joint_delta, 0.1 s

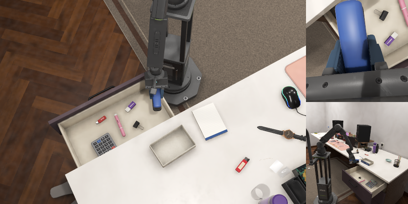R joints -4 40 111 82 4 81, 450 39 830, 47 11 -87, 35 -93 7, 35. Camera 1000 255 2258, -33 -14 -93, -28 96 -5

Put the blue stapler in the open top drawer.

R556558450407570464465
